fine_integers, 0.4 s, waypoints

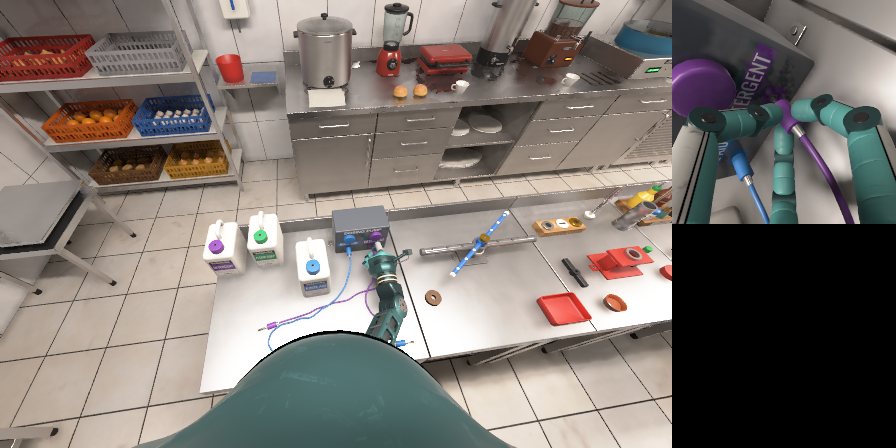R 586 -129 38, 82 9 -56, -56 -8 -83, 11, tips 0 -10 148, 14 8 150, -14 8 150. Base. Camera 102 1 829, 61 1 -79, 2 -100 0
58607,-12917,3758,-17269,15155,-8235,1139,0,-996,14758,1403,810,14957,-1371,791,14984,0,0,0

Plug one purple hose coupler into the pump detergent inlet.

58593,-12815,3760,-17267,15098,-8248,0,0,-1101,14814,825,723,14768,-770,641,14740,17,0,4
